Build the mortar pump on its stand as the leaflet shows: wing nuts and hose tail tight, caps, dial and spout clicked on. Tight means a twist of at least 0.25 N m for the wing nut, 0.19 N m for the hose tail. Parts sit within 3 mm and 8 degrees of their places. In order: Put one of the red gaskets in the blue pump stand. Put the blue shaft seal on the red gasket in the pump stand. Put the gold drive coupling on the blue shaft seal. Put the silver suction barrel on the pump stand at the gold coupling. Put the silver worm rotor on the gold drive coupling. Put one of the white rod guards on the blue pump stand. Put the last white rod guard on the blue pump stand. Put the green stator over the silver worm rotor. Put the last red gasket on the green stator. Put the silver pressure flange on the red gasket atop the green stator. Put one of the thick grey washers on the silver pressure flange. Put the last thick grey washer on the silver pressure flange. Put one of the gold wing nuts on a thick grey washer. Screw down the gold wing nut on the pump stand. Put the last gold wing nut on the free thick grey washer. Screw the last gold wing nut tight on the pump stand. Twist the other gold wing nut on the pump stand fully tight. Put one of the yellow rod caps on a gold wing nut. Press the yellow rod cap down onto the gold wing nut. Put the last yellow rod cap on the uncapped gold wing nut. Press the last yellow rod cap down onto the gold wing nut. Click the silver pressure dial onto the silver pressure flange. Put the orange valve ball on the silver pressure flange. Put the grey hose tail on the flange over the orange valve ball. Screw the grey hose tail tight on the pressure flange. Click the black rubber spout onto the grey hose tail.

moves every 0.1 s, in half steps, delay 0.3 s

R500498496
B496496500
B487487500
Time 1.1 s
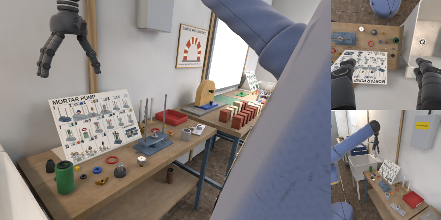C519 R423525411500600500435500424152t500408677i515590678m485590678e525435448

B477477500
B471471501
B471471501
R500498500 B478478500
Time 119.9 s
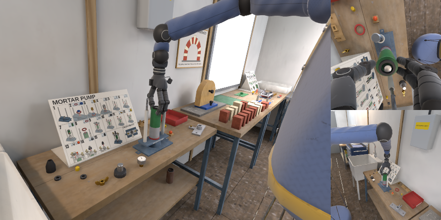C519 R495576478500600498557499418055t500461676i515538678m485539678e590440494

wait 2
R499478497
R499458497
R502452497
R502458497
R499474497
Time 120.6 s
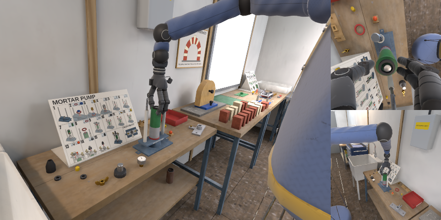C519 R495575478500600498557499418060t500458676i515540678m485541678e590439494

hold
hold
hold
Rt500492502i500508502m500507502
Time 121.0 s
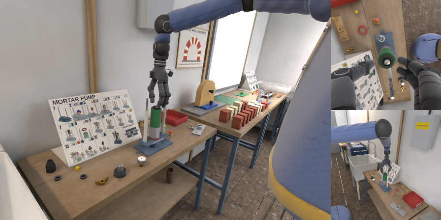C519 R495567478499600499557499418060t500458676i515540678m485541678e593436494

Rt500479505i500524504m500523504
Rt500460502i500534502m500533502
Rt500463499i500540498m500540498
Rt500472495i500527496
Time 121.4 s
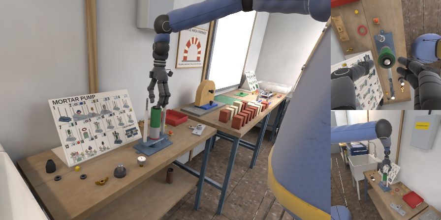C519 R495567478500600498557499418063t500456677i515542679m485542678e592436494

Rt500488497i500514497m500515497
Rt500494498
Rt500498499
R502494497t500504500i500496500m500497500
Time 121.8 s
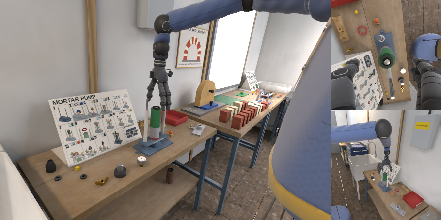C519 R495567478500600498557499418150t500413678i515586680m485586680e592436494

R501476498502502501500t500512500i500488500m500489500
R500458504502508501500t500512500m500489500
R500446525501528498500t500510499i500490499m500490499e513478498
R501448551501552498500t500507499i500490499m500490499e514484499
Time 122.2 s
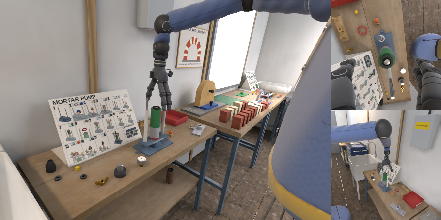C519 R495567478500600498557499418152t500409677i515589679m485589679e592436494

R502478570501568498500t500506500i500489500m500490500e516508504
R500510581500578500500t500506500i500488500m500489500e509530508
R503528584501582498500t500507500i500488500m500488500e502538508
R503534584501580498500t500507500i500488500m500489500e498542508
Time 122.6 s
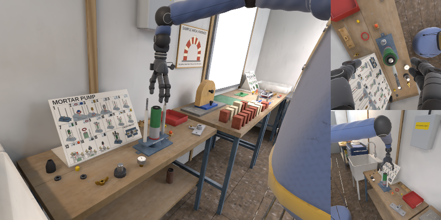C519 R495557484500600499538500408127t500424677i515573678m485574678e596431494

R502540582503580499500t500508500i500488500m500488500e493550508
R502550582503580499500t500508500i500488500m500488500e492554507
R501568574504574500500t500509500i500488494m500488497e485562505
R503588568504568500500t500509500i500488489m500488491e479572504
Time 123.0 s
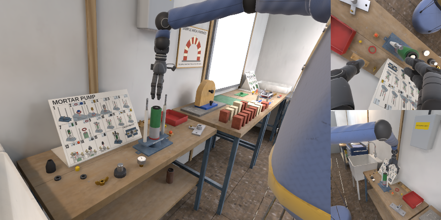C519 R496562502500600499479499402104t500432677i515558678m485560678e597438495

R501606551503550502500t500510500i500494492m500491489e474574501
R500614532503532502500t500509500i500496493e473578499
R499620513502516501500t500511492i500498495m500497494e471578498
R502620501t500512487e472578493
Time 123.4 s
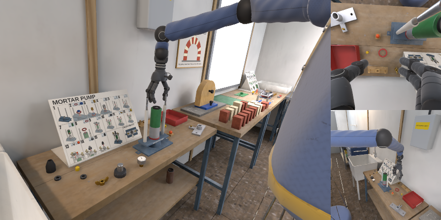C519 R496577520501600500429500429077t500443677i515542672m485544674e594451496

R500612496503500502500t500508495i500498498m500497498e473570491
R500596496t500505503i500495498m500495498
R501574494t500499501i500501500m500501500
R500546496t500502494i500501500m500501500
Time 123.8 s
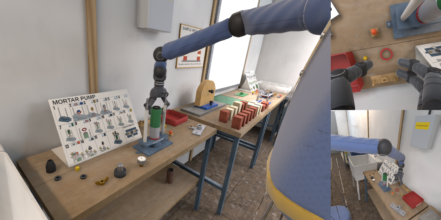C519 R496604525501600499419500441057t500458670i515537664m485537665e588466495

R499520497t500504495i500498500m500498500
Rt500499498i500501501m500501501
Rt500498498
hold
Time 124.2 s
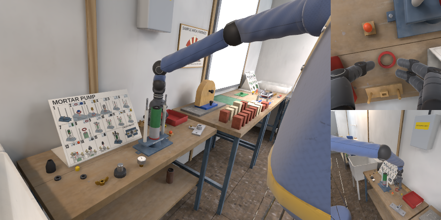C519 R496619525501600500419501441052t500461669i515536663m485535664e584476494

hold
Rt500500499
R500498496
R500504496
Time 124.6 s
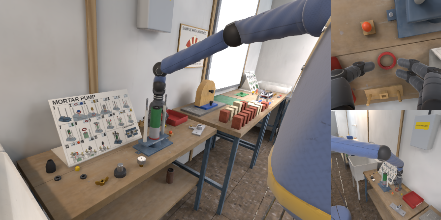C519 R496621525500600501419501441053t500461663i515537664m485536665e584476494

R500508496
R500508496
R500508496
R500508496497498501500
R499506497
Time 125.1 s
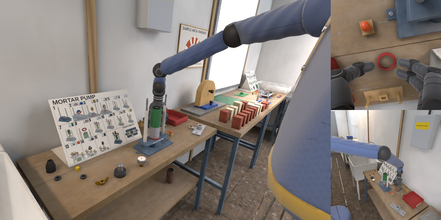C519 R496623524500600501419501441053t500462663i515537664m485536665e583477494

R501506498500500500500
R499508497
R499508497
R500506496
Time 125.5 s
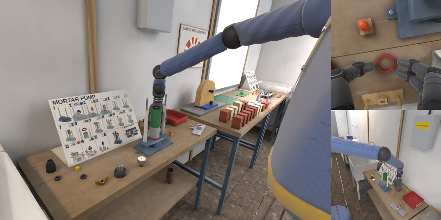C519 R496625524500600499420500440053t500462663i515537664m485536665e583479493

R502508497
R502508497
R501508498
R501496498m500501500
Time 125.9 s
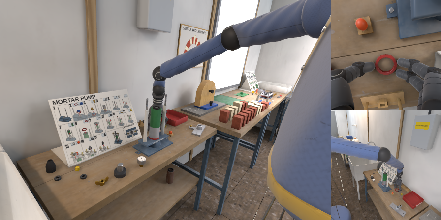C519 R496628524500600500420500441053t500462663i515537664m485536665e582481493

Rm500501500
hold
hold
hold
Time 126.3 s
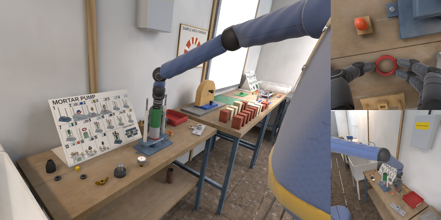C519 R496629524500600500420500441053t500461662i515537664m485537664e582481493

hold
Rt500501499i500499497m500498497
R499496497t500505496i500496496m500495496
Ri500496496
Ri500496498m500496498
Rt500497503i500496500m500501500
R502498497t500498503i500499499m500501500
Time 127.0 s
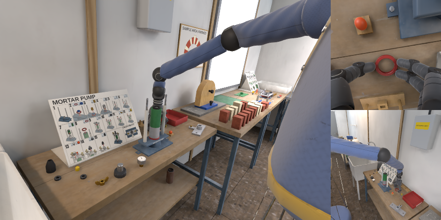C519 R496629524500600500420500441047t500464660i515534661m485534661e582481493

R502500497t500501502i500498499m500499500
R501500498t500503500
Rt500504498i500497500m500498499
Rt500504497
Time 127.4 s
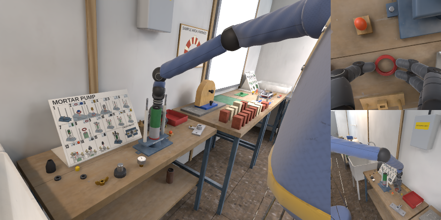C519 R496629524500600500420500441048t500463661i515533660m485534661e582481493

Rm500498499
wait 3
R499488497
R499476497
R499452497
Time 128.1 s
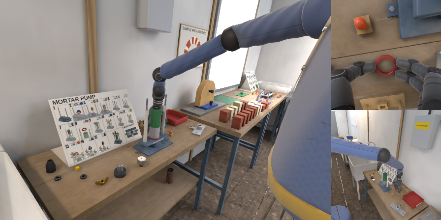C519 R496629524500600500420500441046t500464660i515533660m485533660e582482493

R502430497
R501400498
R501380498e518436508
R499370497e514432508
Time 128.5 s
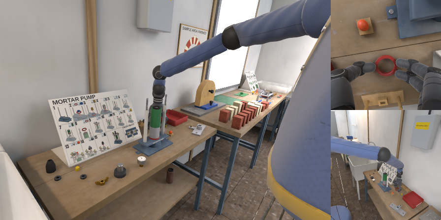C519 R496624524500600500420500441046t500464660i515533661m485534660e583479494

R498366496e515432506
R500370491499504497500e517436503
R501370482499508497500e518438501
R498374462498516499500e514444499
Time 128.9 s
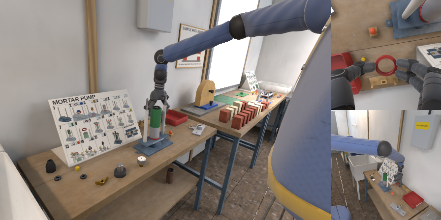C519 R496600524499600500420500441046t500464660i515533661m485533660e590465496

R498378443498526499500
R500398419499538497500
R496410401499548497500e506466497
R496430390497554498500e492442491
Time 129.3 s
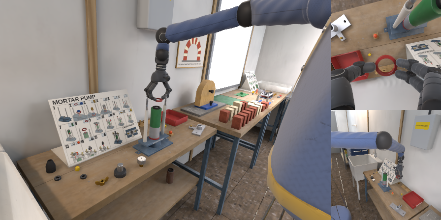C519 R496573520499600501416499446046t500464660i515533661m485534660e597450497

R498442379497558498500e489428487
R498468374497560498500e484464491
R499500380497558498500e477498496
R501550422497538498500e471506498
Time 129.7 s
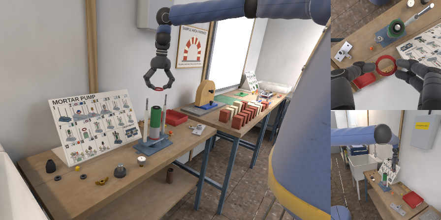C519 R496554501499600501403499477046t500464660i515533661m485534660e600440496

R499584465498516499500e472522500
R500582488e482534504
R501558494
R502532497
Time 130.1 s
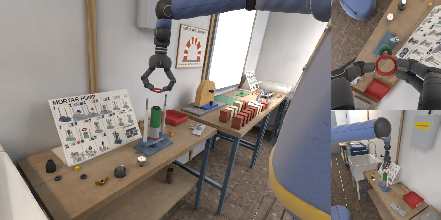C519 R495554479500600501401500515046t500464660i515533661m485534660e596434494

R503518495
hold
hold
R499498497
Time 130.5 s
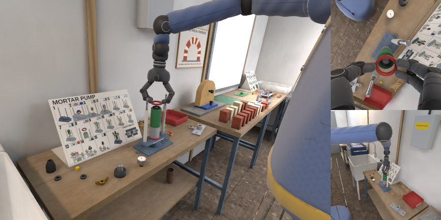C519 R495569478501600500401500517046t500464660i515533661m485534660e593440495

hold
hold
R500496496496502502500
R500498496
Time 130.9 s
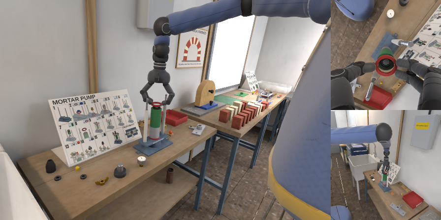C519 R495570477500600500401500517046t500464660i515533661m485534660e593441495

R502502497496500502500
R499504497
R501506498
R500506496
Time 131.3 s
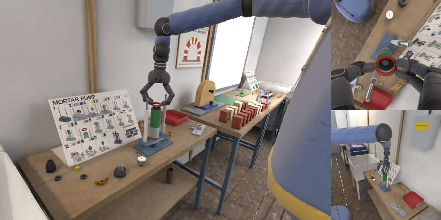C519 R495570477499600498402499518046t500464660i515533661m485534660e594442495

R500508496
R499508497
R501506498
R501496498
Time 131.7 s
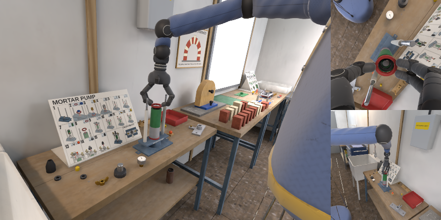C519 R495572477499600497402499517046t500464660i515533661m485534660e594443495

hold
Ri500496498m500498500
R500496496
hold
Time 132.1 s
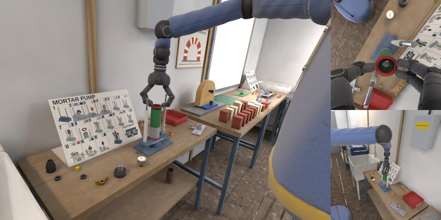C519 R495572477499600497402499517046t500465659i515533661m485534660e594443495

hold
R502496497504500500500
R503494495506500501500
hold
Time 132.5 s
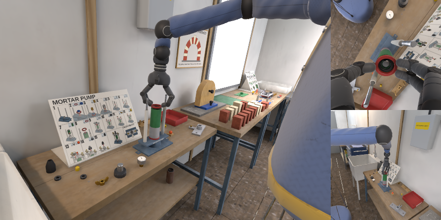C519 R495572477499600497402499517046t500464659i515533661m485534661e594443495

R500494496502500501500
hold
hold
R501498498
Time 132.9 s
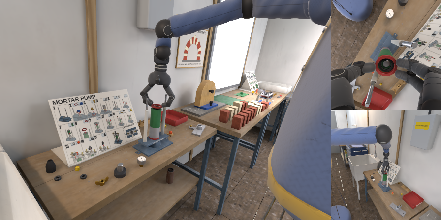C519 R496572477498600500402498517046t500464659i515533661m485534661e595443495

hold
R501500498501500498500
R501502498
R499506497
R500506496
